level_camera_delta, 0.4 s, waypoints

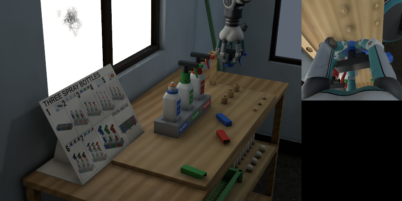R 335 658 1958, 0 100 1, -13 1 -99, 28, tips 0 -22 146, 22 -6 146, 13 18 147, -13 17 146, -22 -6 146. Base. Camera 882, 0 40 92, 100 -1 0

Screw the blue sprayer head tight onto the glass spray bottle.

R457423423499492499485t500525484i467507477m478472475r522474476l535508475 B500500500
